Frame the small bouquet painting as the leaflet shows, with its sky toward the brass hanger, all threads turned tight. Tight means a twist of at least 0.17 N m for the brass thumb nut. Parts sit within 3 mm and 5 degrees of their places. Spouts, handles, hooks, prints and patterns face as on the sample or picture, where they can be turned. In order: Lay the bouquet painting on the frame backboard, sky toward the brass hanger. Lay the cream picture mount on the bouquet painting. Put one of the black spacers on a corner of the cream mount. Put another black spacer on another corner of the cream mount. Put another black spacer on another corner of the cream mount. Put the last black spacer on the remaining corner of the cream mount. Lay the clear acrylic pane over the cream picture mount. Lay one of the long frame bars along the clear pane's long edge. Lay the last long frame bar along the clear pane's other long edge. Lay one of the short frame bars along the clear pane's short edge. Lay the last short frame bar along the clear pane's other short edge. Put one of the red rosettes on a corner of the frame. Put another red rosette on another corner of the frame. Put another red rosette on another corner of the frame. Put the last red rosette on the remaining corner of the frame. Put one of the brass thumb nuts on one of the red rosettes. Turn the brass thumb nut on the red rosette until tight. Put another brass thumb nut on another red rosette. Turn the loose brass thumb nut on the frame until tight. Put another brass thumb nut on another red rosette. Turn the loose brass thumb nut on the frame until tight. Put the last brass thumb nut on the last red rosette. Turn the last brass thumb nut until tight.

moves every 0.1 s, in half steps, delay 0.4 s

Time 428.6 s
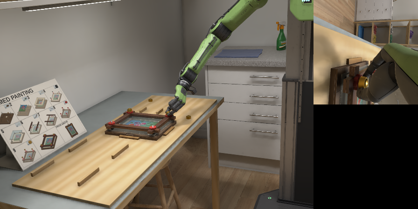C517 R503639670425563480525500403011t515529625i515565626m506544574r490540566e577555724

R496494491499582460500m500500497r500500497
R496492491493600466500m500500497r500500497
R496492491489608474500m500500497
R494494492486612480500m500500497r500500497
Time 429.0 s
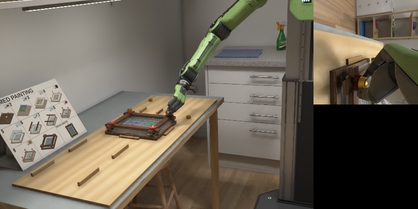C517 R503639669434575498502500400009t514529624i515562625m506544572r490540563e575552726

R494494492485614486500
R494492495483614490500m500500497r500501497
R492494496483614493500
R493494497483614497500
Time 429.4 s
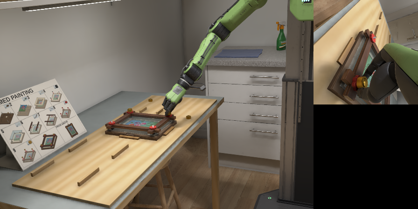C517 R503639669465588533431500427008t514529624i516562625m506544568r490540560e575556720

R494494499484614501500t504518494m500500497r500501498
R494494499486614505500
R494494499489614505500
R494494499491604509500t506519494m500501499r500501499
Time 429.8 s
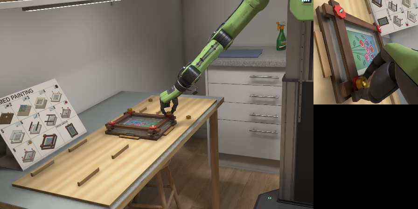C517 R503639670501593536400500503008t513529624i516561625m506544565r490541558e574564702

R497494500492594510500
R499492498494570509500
R498492497496534505500
hold
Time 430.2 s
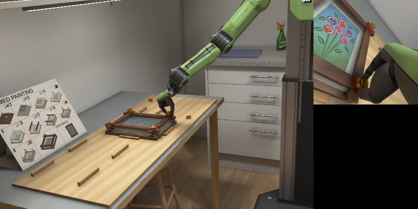C517 R503639670520596518434500575009t512529624i516561625m506544563r490542556e568562679

hold
hold
R494496495502472496500t504514496i501488496
R493496493504442492500t501505499i500496499
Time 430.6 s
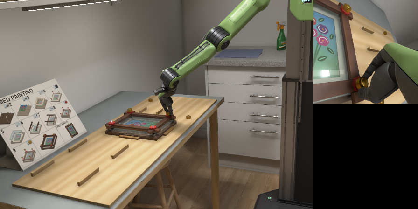C517 R503639670521597509460500592009t514530624i516562625m506545562r490543555e564556669

R494494492505422494500t499499500i500501500
R497496492505412494500t499498500i501502500
R500498493508402494500t499497500i501502500
R503502493511392495500t500497500i501502500
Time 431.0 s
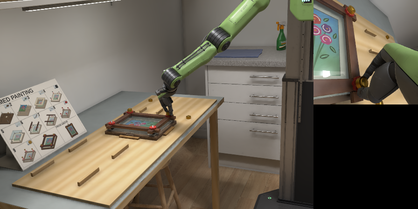C517 R503639670521597515443500582009t515530624i515563625m506545562r490543555e567560675

R508504494515388497500i500502500
R509504496516388501500
R510504498515388504500i499501500m500499503r500499503
R510504500517388507500i499501500m500499506r500499505
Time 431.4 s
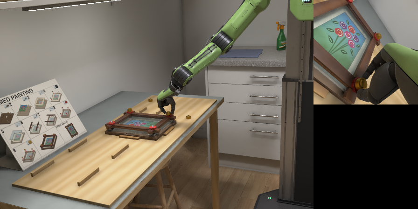C517 R503638669508594532403500524014t514526624i516565625m506545562r490543555e573565696

R508504501515388511500i499502500r500499505
R508506504512388514500t501500500r500499505
R509506506511392519500m500500502r500499505
R508506511508396526500m500500502r500499505
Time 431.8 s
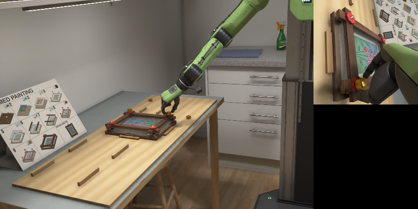C517 R503638669475589538417500444016t514525624i516567625m506544565r490542558e575559716

R506506513504408534500m500500502
R503504508500444524500m500500502
Rm500500502
Rm500500502
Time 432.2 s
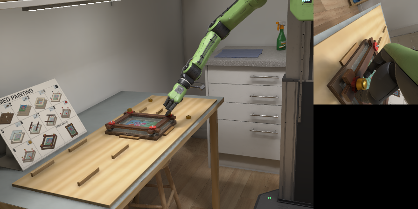C517 R504638669441580510483500401016t515525624i515569625m507544569r490541564e575551726

R500500500500500500500m500500502
Rm500500502
Rt500501500i500499500m500500502
R500502500500488510500t500505500i500495500
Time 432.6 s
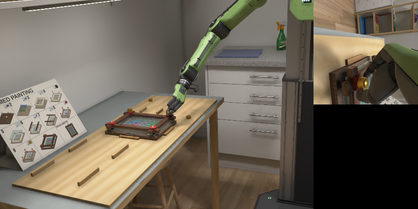C517 R504639669432573494508499400016t515525624i515569625m507543571r490541566e575552726

R502504503497468524500
R503504505496468525500t500505500i500495500
R502500503t500499500i500495500
R500498500502504496500t501504499i501495499
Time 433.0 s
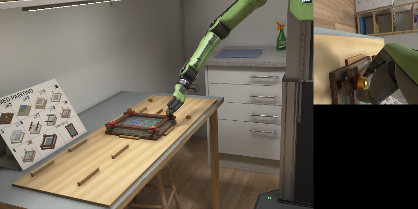C517 R503639669430571492512500401014t515526624i515568626m507543573r490541566e576553726

R499496496505520482500t501510497i502489496m500500498r500500498
R495498493504542471500t502517495i503484494m500500497r500500497
R494496492502564464500t501517495i502484494
R496494491498580465500t502517495m500500497r500500497
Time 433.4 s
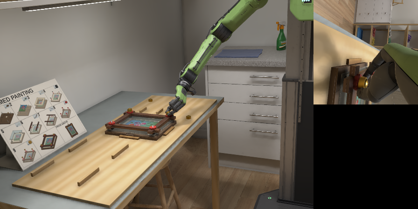C517 R504639669425564482524500403011t515528624i515564626m507543574r490541566e577555725

R497494492494590470500t502514496i502487496m500500497r500500497
R495494493490596478500t503516495i502486496m500500497
R495494493489598484500t503517495i502485495m500500497r500500497
R495494493486600488500m500500497
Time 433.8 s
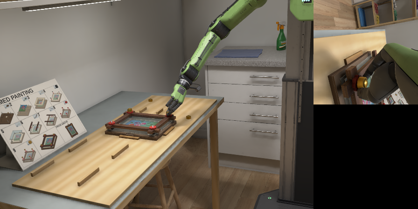C517 R503639669442580511481500402009t514529624i515562625m507543571r490541563e575552725

R494496495486600490500i503484495m500500497r500501497
R493494497485600493500
R493494497485600496500m500501497r500501498
R494494499484600499500
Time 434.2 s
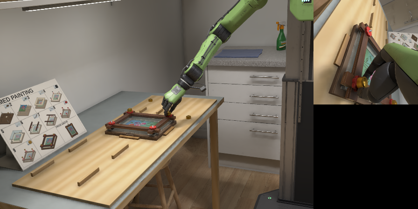C517 R503639669472589536420500439008t515530624i515563625m507544567r490541559e575558717

R496494498487600502500
R494494499488600504500r499501499
R494494499491600504500
R496494498493596507500t505517495
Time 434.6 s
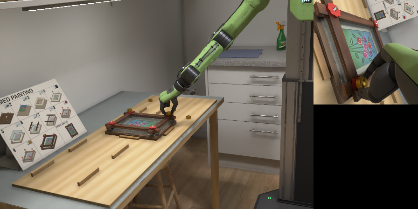C517 R503639670503594534400500510008t514530624i516562625m507544563r490542557e574564701

R497494500492588510500
R499494498492570510500
R498494497495538506500t507517494i502486495
hold
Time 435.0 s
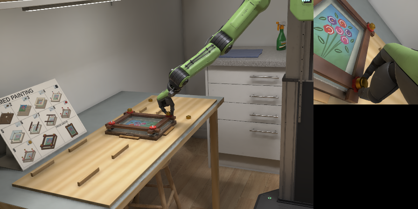C517 R503639670520596518433500574009t513530624i516562625m507545563r489543556e568562679

hold
hold
R494496495502472496500t503510497i501491497
R493496493504442492500t500502500i500499500
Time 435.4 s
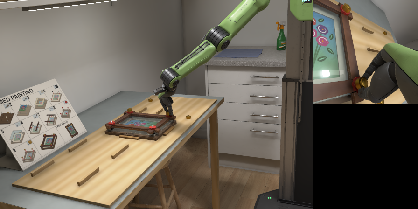C517 R503638670520597509461500592009t514530624i516562625m507545563r489543556e564556669

R494496492504420492500t499499500i500501500
R497498492505410494500t499498500i501502500
R501500494508402494500t499497500i500503500
R504502495511394495500
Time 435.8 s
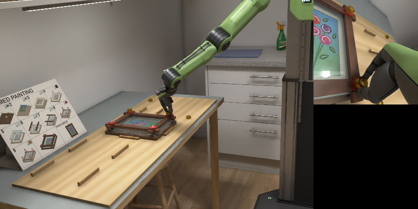C517 R503638670521597515444499583010t515530624i515564625m507545563r489543556e567560675

R507504495515388497500i500502500
R509504496516386499500t500499500m500500502r500499502
R509506496517388503500i500501500m500499506r500499505
R509506499515388507500t501500500i499501500m500498507
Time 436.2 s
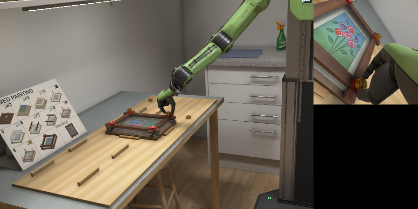C517 R503638669508594532403500525015t514526624i516566626m507545563r489543556e573565696

R508504501514388510500t501500500m499499507r501499505
R511504505513388515500m499500505r501499505
R509506506511390519500r501499505
R507506510508396526500m500500502
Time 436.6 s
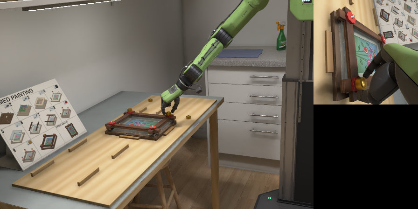C517 R503638669475589538417500445015t514525624i516568625m507543568r489542560e575559716

R505506511504408534500m500501502
R503504508501444526500
R501502502498480511500
hold
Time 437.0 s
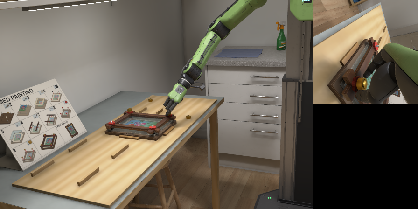C517 R504639669441580511483500402016t515525624i515569625m506543573r490541565e575551726

hold
hold
R500502503499480516500t500505500i500495500
R502504506496462529500
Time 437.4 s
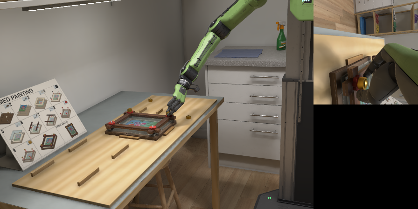C517 R504639669432573494508499400016t515525624i515569625m506544574r490541566e576552726

R505502507496472522500i500495500
R503500500499494506500t500499500i500494500
R499498496502512489500t501505499i501493498m500500499
R498496494504528478500t501512497i502488496m500500497r500500497
R494496492504550468500t502519494i503485494
